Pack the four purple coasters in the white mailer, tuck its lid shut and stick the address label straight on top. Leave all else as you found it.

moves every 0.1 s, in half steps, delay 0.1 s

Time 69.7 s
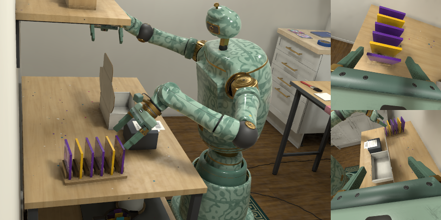C525 R454632683520557420404494472110e492640763 L482680558435571474463499593110e587660554

L502536501
L502520501
L502510501
hold
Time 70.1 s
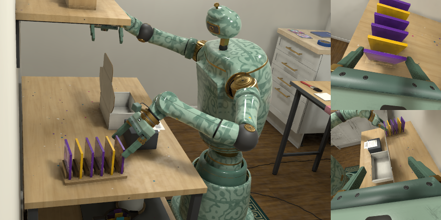C525 R454631683520557420404494472110e492640763 L482686558435571474463499593110e588662554

hold
L502500501500500500476
hold
hold
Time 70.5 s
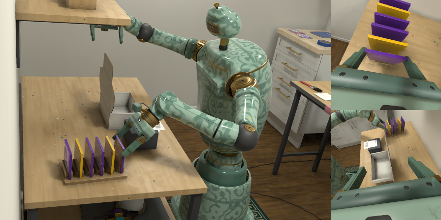C525 R454631683520557420404494472110e492640763 L482686558435571474463499593097e588662554

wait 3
L500488500
L502472501498502499500
L503452510493508495500
L505440521486516492500
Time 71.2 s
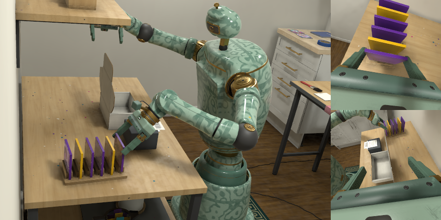C525 R454632683520557420404494472110e492640763 L482681558435571474464501593097e586660554

L512444548471538482500
L519456570459558471500
L522468582453566466500
L526474587452570468500
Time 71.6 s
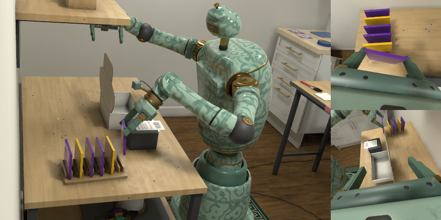C525 R454631683520557420404494472110e492640763 L485670570439576477499528596097e581653554

L529478590454572467500
L531482594456574469500
L531488598458576470500
L531492601459574471500
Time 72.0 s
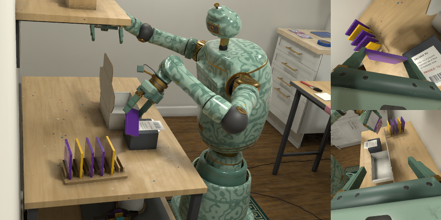C525 R454631683520557420404494471110e492640763 L492665590446582480555552565097e573644557

L529498604464574472500
L525504606465574473500
L518510606467574474500
L509514607467574477500
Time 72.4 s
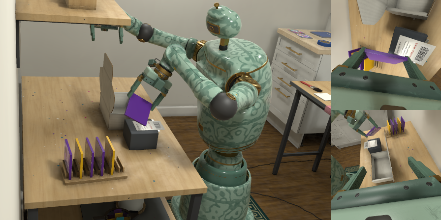C525 R454631683520557420404494472110e492640763 L497664610452586484585550516097e565638562

L498518606469574478500
L488522602472574477500
L478524600475576477500
L467524597475578480500
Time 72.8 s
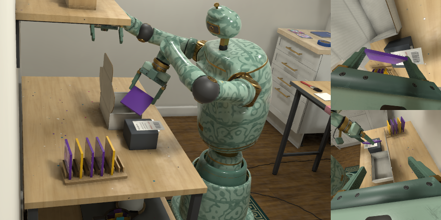C525 R454632683520557420404494472110e492640763 L496669636462591487581527449097e545629579

L458522593477578481500
L456522586478574482500
L461516565485558487500
L471510541491538491500
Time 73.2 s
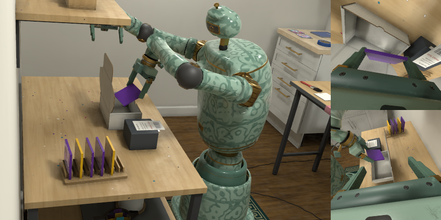C525 R454632683520557420404494472110e492640763 L488674656469595490542504409097e534626596

L486504520497518498500
L497502505499506502500
hold
hold
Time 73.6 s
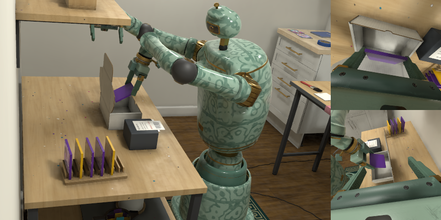C525 R454631683520557420404494472110e492640763 L485674659470595491530500405097e533626598

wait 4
L500502500
hold
hold
L503500500
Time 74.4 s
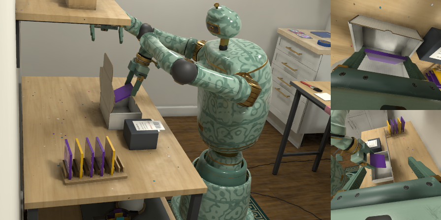C525 R454632683520557420404494472110e492640763 L484675659470595491530500405097e533626598

L500508500501500498500
L494522498502498494500
L487542498503498490500
L480562498504500488500
L480572498504500491500
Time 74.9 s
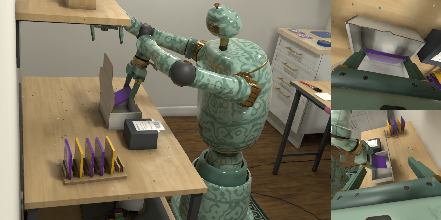C525 R454631683520557420404494472110e492640763 L483680659475597492531500405097e532629599

L488568496502498494500
L497558498e493538500
L504550501
L510544503
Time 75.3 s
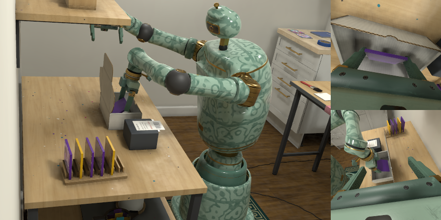C525 R454631683520557420404494472110e492640763 L480694658481598493532500405097e529639600

L515540503
L515544503
L510540503
L509532501
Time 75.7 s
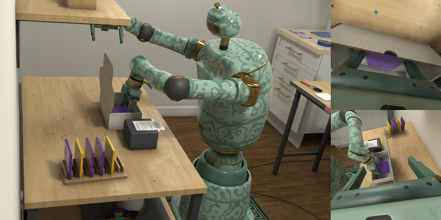C525 R454632683520557420404494472110e492640763 L482702659479598493531500405098e529644599

L506524499
L504518501501500496512
hold
hold
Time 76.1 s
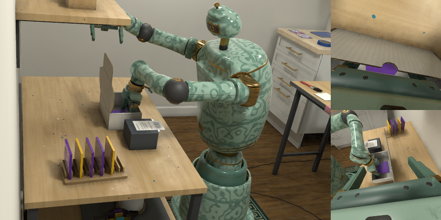C525 R454631683520557420404494472110e492640763 L483706660479598493532500405109e529646599

hold
hold
hold
L503490500
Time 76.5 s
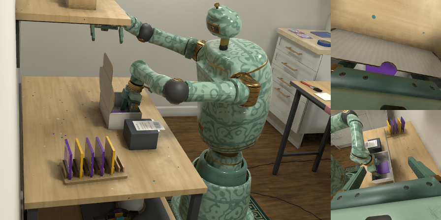C525 R454631683520557420404494472110e492640763 L483706660480598494531500405110e529646599

L503468500
L503434500
L504412498502498501500
L511416481504482505500e518456478
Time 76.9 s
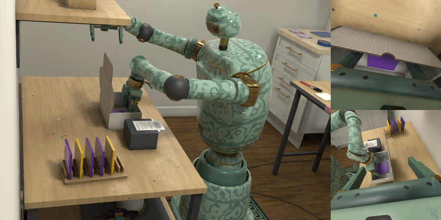C525 R454632683520557420404494472110e492640763 L483699659480598494531500405110e529641599

L521432461506462509500
L528452434510440514500
L533468416513422519500
L531476409518416523500
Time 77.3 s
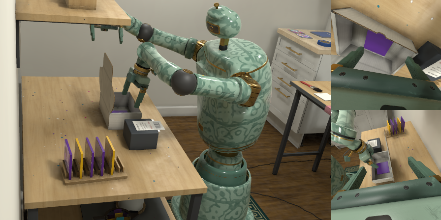C525 R454632683520557420404494471110e492640763 L487683651475597492556508418110e535634590

L527480407520418524500
L520484406523418523500
L513486403524418525500e561528438
L504486402526420526500e566528442
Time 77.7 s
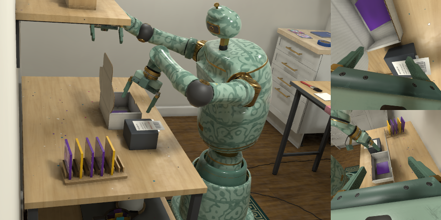C525 R454631683520557420404494472110e492640763 L492678630464593489590531469110e549636573

L497488402529422525500e565528450
L488490400530424527500
L479494399531426529500
L470496400533428529500
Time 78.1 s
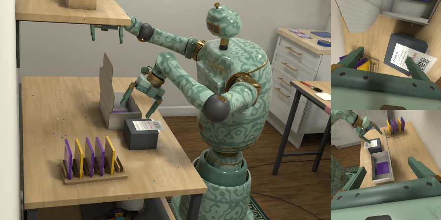C525 R454631683520557420404494472110e492640763 L491674605453587484577550540110e566646560

L467496402533432529500
L464496403533434529500
L463496404535434530500
L461498406538436532500
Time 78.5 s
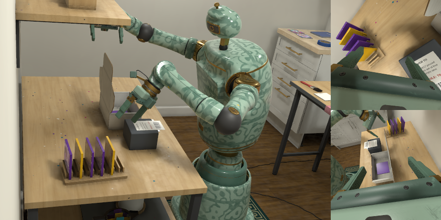C525 R454631683520557420404494472110e492640763 L483673583444580480533544584110e573652557

L461498406540438533500
L463496404540440533500
L464496410538444532500
L473496431530458527500
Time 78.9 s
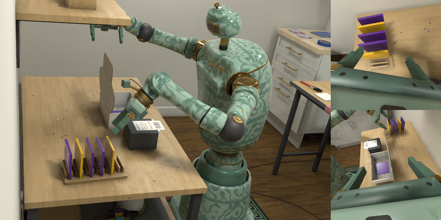C525 R454631683520557420404494472110e492640763 L475672564437574476487520597110e576657556

L481498457520474517500
L490500480510486510500
hold
hold
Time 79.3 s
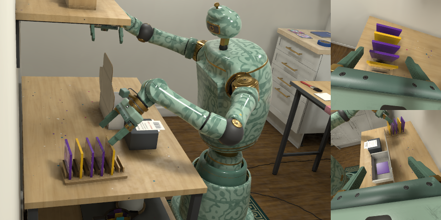C525 R454631683520557420404494472110e492640763 L471672553433569473462499593110e575660557

hold
hold
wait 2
L500500503
hold
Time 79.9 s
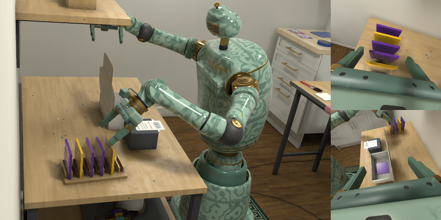C525 R454631683520557420404494472110e492640763 L470672553433569473463500593110e575660557

hold
hold
L494510498
L486520495
L483534493498502499500
